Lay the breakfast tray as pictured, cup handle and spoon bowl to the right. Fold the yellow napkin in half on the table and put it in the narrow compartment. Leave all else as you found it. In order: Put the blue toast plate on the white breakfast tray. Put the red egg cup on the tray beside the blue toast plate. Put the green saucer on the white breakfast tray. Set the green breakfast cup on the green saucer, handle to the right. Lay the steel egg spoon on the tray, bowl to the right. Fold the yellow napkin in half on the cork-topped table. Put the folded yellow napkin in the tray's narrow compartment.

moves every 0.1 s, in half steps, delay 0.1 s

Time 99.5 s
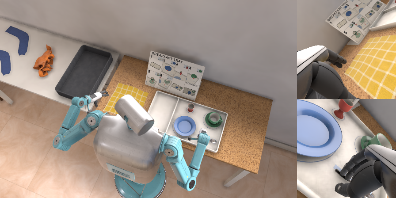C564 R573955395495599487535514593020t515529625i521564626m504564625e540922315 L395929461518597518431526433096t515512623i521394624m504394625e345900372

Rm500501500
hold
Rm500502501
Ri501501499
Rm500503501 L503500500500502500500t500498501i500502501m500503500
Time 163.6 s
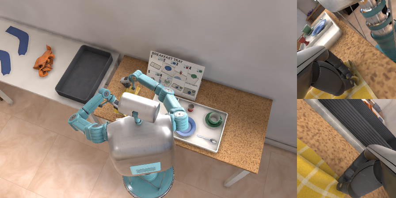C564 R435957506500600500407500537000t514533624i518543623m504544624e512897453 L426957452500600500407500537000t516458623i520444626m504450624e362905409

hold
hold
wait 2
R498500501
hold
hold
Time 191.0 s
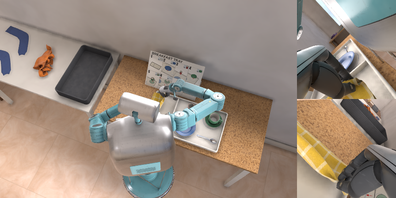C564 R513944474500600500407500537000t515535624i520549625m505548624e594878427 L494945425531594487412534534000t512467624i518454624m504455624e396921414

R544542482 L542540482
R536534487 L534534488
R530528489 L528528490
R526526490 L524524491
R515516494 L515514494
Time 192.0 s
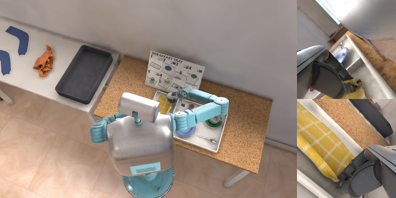C564 R525956470500600500407500537000t515535624i520549625m505548624e597877421 L505956420532594487412534534000t512467624i518454624m504454624e404924412

R496496501t500497500i500511501m499515502 L494500502t504501499i502489501m500484501
R496496501t500488501i499521501m499521502 L494498502t503510501i502477502m500478502
R496496501t500485501i499520501m500518501 L496496501t503513500i502476501m500484500
R497496503t500489501i500514500m500511500 L496496501t501511501i501482500m500487500
L496498501
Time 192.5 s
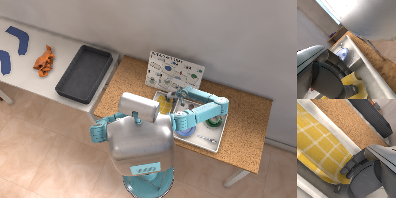C564 R524955470500600500407500537029t515525624i521568626m504568625e597877421 L504955421532594487412534534026t515474624i521433626m504434625e404924412

R496498501 L496498501t500504500i500498500
R496496501 L496498501
R496494501 L494494502t499503500
R492484503 L492482503t499501501
R486474503 L489472506t500499501
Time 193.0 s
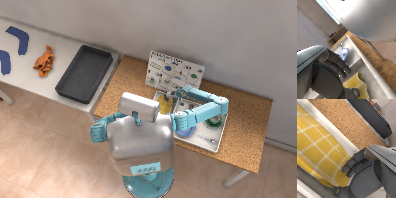C564 R523953470500600500407500537035t515522624i521572626m504571625e597878422 L503954421532594487412534534036t515479624i521429625m504428625e402924412

R475472503498500494500 L485472516503500508500t500498500
R467476502494500489500 L479476525505500513500
R465484502493500486500e477506541 L478482527506500517500
R467490502494500485500 L482490526506500517500
R479494501 L491494516
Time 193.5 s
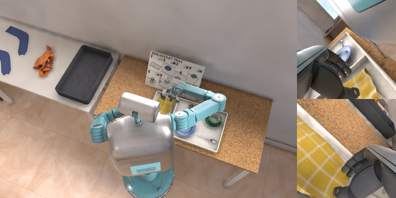C564 R515947471508600496407509536035t515522624i521572626m504571625e593878428 L498948427522597491409524535034t515478624i521429625m504428625e401920418

R494498500499500496500 L498498505501500504500
L500500500
hold
Rt500504500i500497500m500497500 L502500499t500498500i500503500m500503500
R510504498t500506500i500494500m500495500 L508504493t500496500i500505500m500505500
R521506494t500506500m500495500 L513506484499500498500t500496500i500505500m500505500
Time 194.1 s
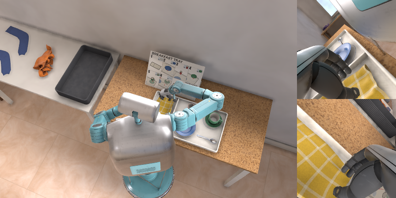C564 R514947471512599495408512536034t515522625i521571626m504571625e591879431 L497947428519598492409521535033t515477624i521429625m504429625e401918420

R526506495499500498500t500505500i500494500m500495500 L518506480499500496500t500496500i500505500m500505500
R526506497t500505500i500494500m500495500 L518506480t500496500i500505500m500505500
R525506497499500496500t500504500i500494500m500495500 L517510483499500498500t500496500i500505500m500505500
R526506495t500504500i500494500m500495500 L517510483499500496500t500496500i500505500m500505500
R524508495499500498500t500505500i500494500m500495500 L514514486t500496500i500505500m500505500
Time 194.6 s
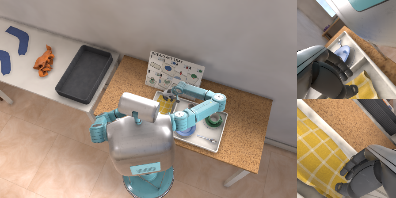C564 R520949470513599495408514536016t516531625i521562626m504563625e594877427 L502949424521597491409523535019t515471624i521437626m504437625e404920418

R522510496499500498500t499505500i500494500m500495500 L507518491t500496500i500506500m500505500
R516514498t499505500i500494500m500495500 L503520497t500496500i500506500m500505500
R510518498t500505500i500494500m500494500 L502520499t500496500i500506500m500505500
R504520499t500505500m500494500 L498518501t499496500i500506500m500505500
R500520500t500505500i500497499 L494514502t499496500m500505500
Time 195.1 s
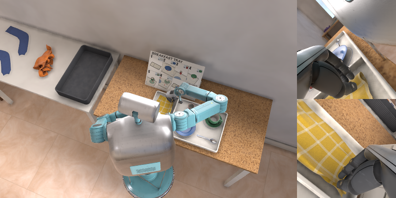C564 R525952469514599494408515536002t515538625i521553626m504555626e595877425 L504954421522597491409524535005t516465624i521446626m504445626e405922416

R494516502t500504499i500496499m500498499 L485510506501500502500t500496500i500506499m500506500
R491512503t501510497i499491497m500497499 L479504508501500504500t500495500i500505498m500506499
R484508508501500502500t502515494i498487495m500495497 L476500511501500504500t500495500
R477504508t502518492i498485493m501494497 L474500512501500504500t500494500m500502500
R476500509501500502500 L476500509502500506500t500493499
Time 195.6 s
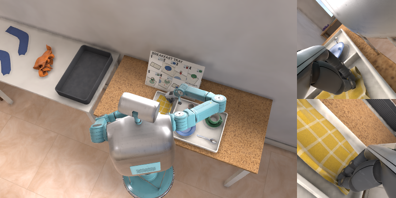C564 R523956470514599494408515536000t514542624i521550625m504549625e594879427 L500956423521598492409522535000t515461625i521451625m504452625e402922415

R476498511503500503500 L477500508t500493499
R476500511i500486494m500496498 L485500506t501494498i499502499m500502499
R477500508501500502500 Lt502487495i499507497m501505497
R485500506 Lt502481492i498512495m501507496
Rt503514495i502490496 Lt502480492i498514495m501508496
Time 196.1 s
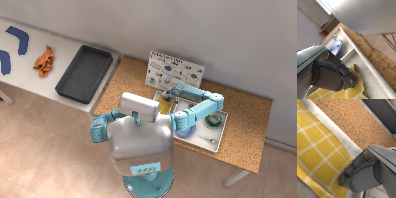C564 R517956472512599495408513536000t513542624i518550625m504549624e591882430 L495956425518598493409520535000t515458625i521449625m504452626e399921416

Rt502505498i503496498m499500500
Rt502501499i503499499m500501500 Li500514494
R500500500m500501501 Lt503481492
Ri500499500 Lm500506496
hold
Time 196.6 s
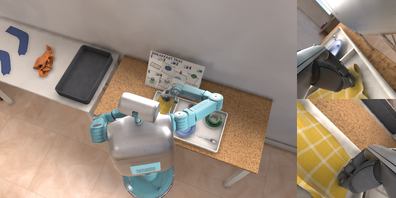C564 R516956473512599495408513536000t514542623i522551625m504550625e590882431 L495956425518598493408520535000t514457625i521450625m505454625e399921416

hold
Ri500498499m500499499
hold
Ri500498499
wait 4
Rt501503499
hold
hold
Rt501503500
hold
hold
hold
Ri499497499
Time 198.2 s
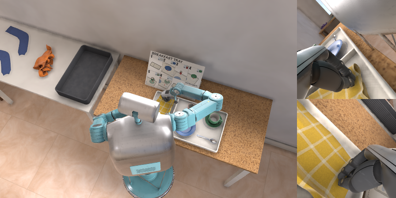C564 R516956473512599495408513536000t515542624i521551625m504550625e590882431 L495956425518598493408520535000t514456624i522450625m503454625e399921416

hold
hold
hold
hold
hold
hold
hold
hold
hold
hold
Ri500498499
hold
hold
Rt500502499
hold
hold
Rt501502499
hold
hold
hold
hold
hold
Ri500497499
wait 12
Rt501503500
hold
Ri499497499
Rt501503499
hold
hold
hold
hold
hold
hold
Ri500497499
hold
hold
hold
hold
Ri499498499
hold
hold
R500474500t500500499i500499500m500501500 L500474500t502484494i498511496m501503498
R498448501t500490501i500510502m500511502 L500448500t501500498i500497500m500491501
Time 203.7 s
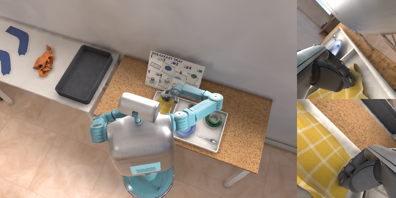C564 R516955473512599495408513536000t515542624i521552625m504550625e591881431 L495955425518598492408520535000t514456624i522450625m503454625e399921417

R492436503t500476501i501522501m500525501 L492438503501500502500t501521501i501477502m499472503
R481436507501500502500t500471500i500532500m500528500 L483440506t501531500i501469500m498468500
R458442518501500504500t500478500i500522499m500519499 L461442516502500506500i500475499m501476499
R435446526502500506500m500511499e464496547 L441446524503500509500i499486497m502487498
R422450531502500506500t501497500i499501499 L429450528503500509500t500506500i499495499
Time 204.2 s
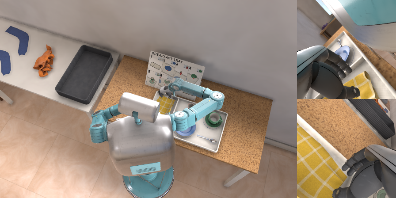C564 R509939475510599497407510537052t514513624i522582626m504579625e588878436 L489939427515599494408516536048t515484624i522421626m503422625e394914423

R420454532502500506500 L424452530503500509500
R420456532503500508500 L424454530503500509500t500501500
R420456532503500508500 L424456530502500512500
R420454532503500508500 L424456530502502512500
R422456531503500508500 L426458530503502509500
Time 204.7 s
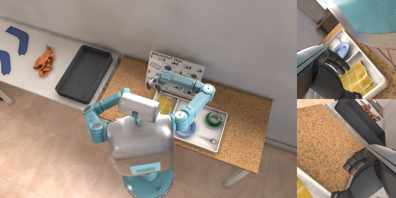C564 R488926484504600498407504537055t515512624i521581625m504582625e573879450 L468927435506600498407506536055t515488624i521418626m504418625e380904426

R433464527 L437464525503500508500
R448472521503500503500 L453472517503500508500
R472484510 L474484510
R492494503501500502500
hold
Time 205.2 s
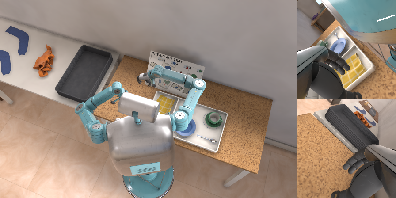C564 R474919489501600500407501537055t515512624i521581625m504582625e563878456 L455919440500600500407500536055t515488624i521418626m504418625e374898426

hold
hold
hold
hold
hold
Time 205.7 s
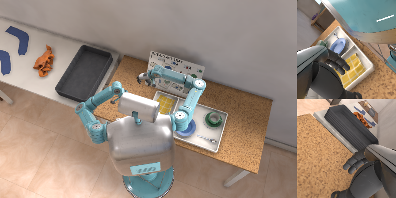C564 R474919489500600500407500537055t515512624i521581625m504582625e563878456 L455919440500600500407500536055t515488624i521418626m504418625e374898426

hold
hold
hold
hold
hold
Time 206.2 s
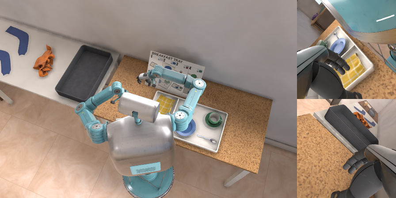C564 R474919489500600500407500537055t515512624i521581625m504582625e563878456 L455919440500600500407500536055t515488624i521418626m504418625e374898426

done
